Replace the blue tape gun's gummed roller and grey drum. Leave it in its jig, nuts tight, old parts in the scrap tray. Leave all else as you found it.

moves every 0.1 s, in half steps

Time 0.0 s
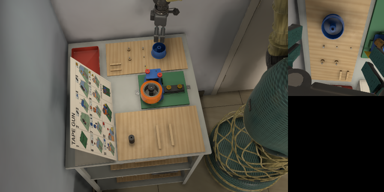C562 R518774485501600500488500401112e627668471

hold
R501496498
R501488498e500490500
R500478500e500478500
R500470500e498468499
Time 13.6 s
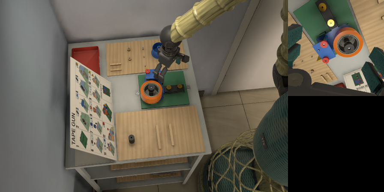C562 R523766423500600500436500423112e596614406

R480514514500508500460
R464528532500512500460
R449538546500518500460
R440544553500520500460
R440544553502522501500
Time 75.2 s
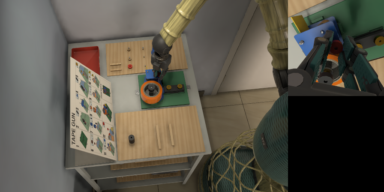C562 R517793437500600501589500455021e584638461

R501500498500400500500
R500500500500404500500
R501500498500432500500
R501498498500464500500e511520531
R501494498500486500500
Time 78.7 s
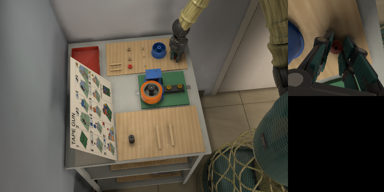C562 R542816478500600500582500443022e592648479

hold
hold
hold
hold
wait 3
R501498498
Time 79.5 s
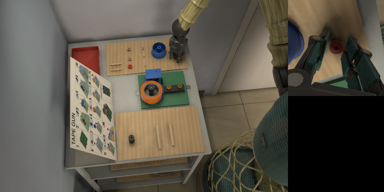C562 R542816478500600500582500443033e592648479

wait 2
R501500498
R501498498
R501484498
R501466498
R499440497500502500500
R494426492500506500500e551458479
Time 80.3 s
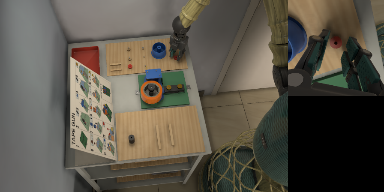C562 R542809477500600500582500442033e598644478

R481432475500516500500e516452453
R466446457500526500535
R455460447500532500500
R455468445500536500500
R455472445498538499500
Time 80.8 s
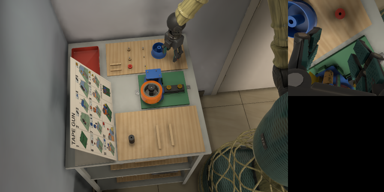C562 R534795468500600501568501427062e595634463

R452474442498538499500
R450476441500538500500
R450478441500538500500
R452480442497536501500
R453482444497536501500
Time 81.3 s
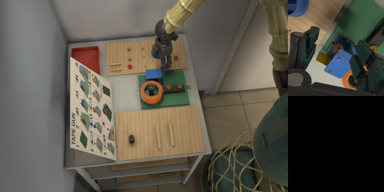C562 R519788451500600501534500406068e585629445

R457484447500534500500
R461486453500530500500
R470490464499522502500
R484494480497514501500
R494496492
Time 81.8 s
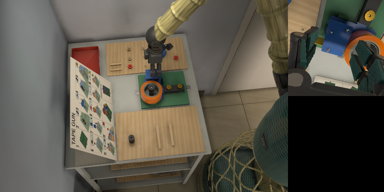C562 R510785440500600500509500400068e578628433

hold
hold
R501512498
R500528500
R500540500
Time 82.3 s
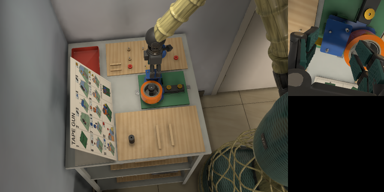C562 R510787440500600500509500400068e576630434

R500544500
R502534501
R502522501
R501512498
R499506497
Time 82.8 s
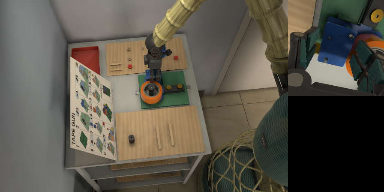C562 R510796440500600500509500400068e570634434

hold
hold
R502498501502500501475
hold
R501500498500500500500
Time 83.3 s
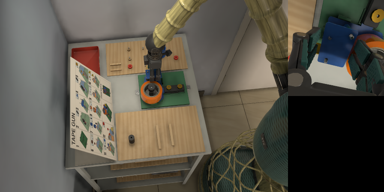C562 R510796440500600501509501400055e569634433

hold
hold
hold
hold
hold
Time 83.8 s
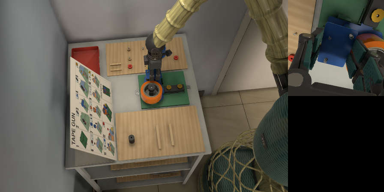C562 R510796440500600500509500400053e569634433

R500486500
R499470497
R496454486500504500500
R494450468500510500500
R484466440500518500500
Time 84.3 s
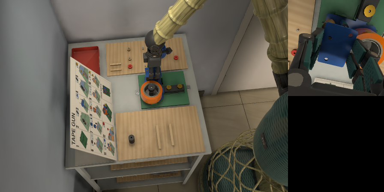C562 R509788437500600500505500400053e575629430

R478488415500526500500
R473500400500530500500
R472502396498532499500
R473502398498532499500
R471506399497532501500
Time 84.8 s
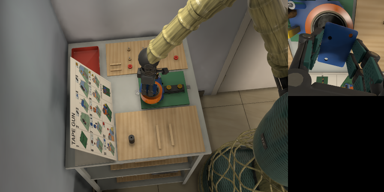C562 R502787411500600501478501403053e568629406

R472526402499530502500
R475546407500528500500
R478564421498524499500
R482574435497520501500
R486570455497514501500
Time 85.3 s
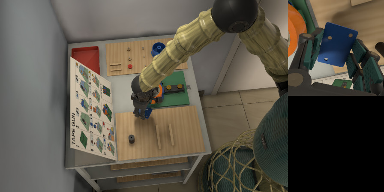C562 R495801388500600501455501411053e556638385

R491562471499510502500
R497556484
R499550491499502502500
R499538497
R500526500
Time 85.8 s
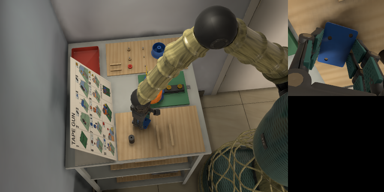C562 R494815384500600500450500413053e546649381

R502514501
R502506501500500500515
hold
R500502500
hold
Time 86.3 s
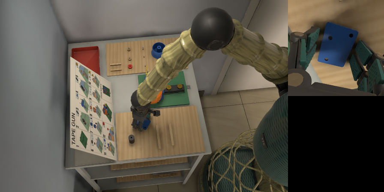C562 R494817384500600500450500413068e545650381

hold
hold
R500486500
R500470500
R503448503500502500500
R505432510500504500462
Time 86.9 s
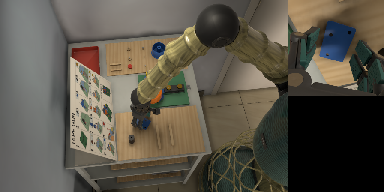C562 R494811384500600500450500414068e549646381

R508422526500510500500
R515420543501516498500
R518424559501522498500
R521430568500526500500e552454533
R525452576500530500500
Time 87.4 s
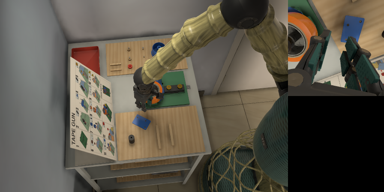C562 R498790397499600500436500423030e564632387

R526472585501534498500
R526488587501534498500
R526496587500534500500
R527496587500534500500
R529496590500534500500
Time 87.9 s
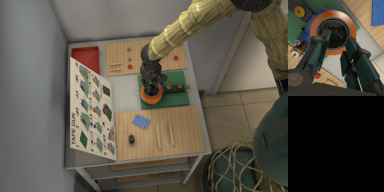C562 R505786420500600499415499447030e568628397

R528498586503534499500
R526500580503532499500
R521498570503528499500
R517498556500522500500
R512500538500516500500
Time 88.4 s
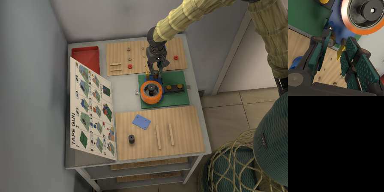C562 R512786441500600500404500473030e569628405

R509500524502510501500
hold
R500498500
hold
hold
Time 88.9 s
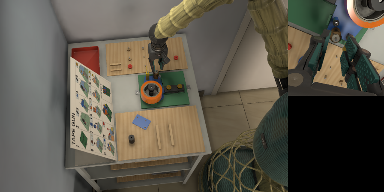C562 R513786444499600500403500477030e569628406

R500514500
R500530500
R500542500
R498544499
R501536498
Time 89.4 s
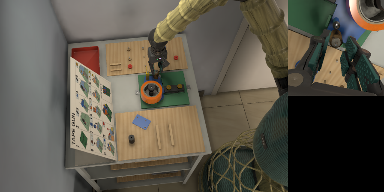C562 R513794444500600500403500477030e564632409

R501524498500500500500
R503514499
hold
R500500500
R500498500500500500477
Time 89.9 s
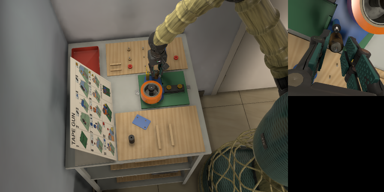C562 R513798444500600500403500477030e561634411

hold
R501500498
R501502498
hold
hold
R501490498
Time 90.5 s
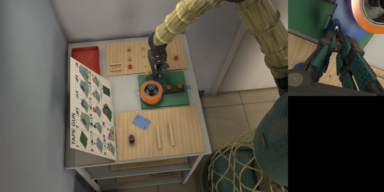C562 R513797444500600500403500477013e561634411

R501474498
R505458504
R513454511
R525474527
R538504544
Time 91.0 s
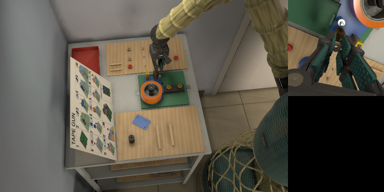C562 R516789447500600500403500477013e568629410

R546534558
R552552560
R548560557
R543558548
R533556534
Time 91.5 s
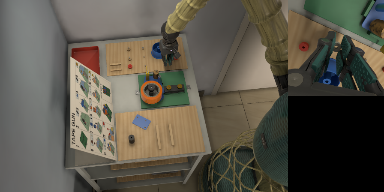C562 R527800461500600500403500477013e567635430

R520552522
R511548512
R507544504
R502534501
R501524498
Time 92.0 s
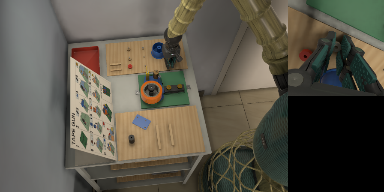C562 R532815466500600500403500477013e561643439

R499510497
R501504498500500500517
hold
hold
hold
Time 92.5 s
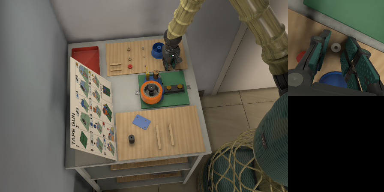C562 R532816465500600500403500477030e560644440

hold
hold
R500486500
R499470497
R494446492
R487428483500500500505
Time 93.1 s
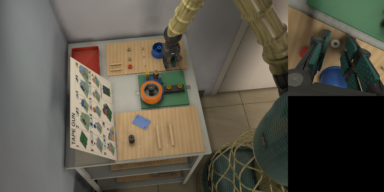C562 R531810465500600500403500477030e563640436

R474422466
R458426450
R450432441
R449440438
R453458446
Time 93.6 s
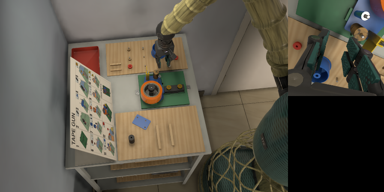C562 R520791452500600500403500477035e569629414

R459476452
R469490466
R482494479
R492496491
hold
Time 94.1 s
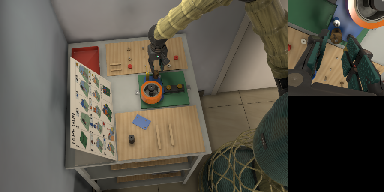C562 R513787444500600500403500477035e567629406

hold
hold
hold
R501508498
R501518498
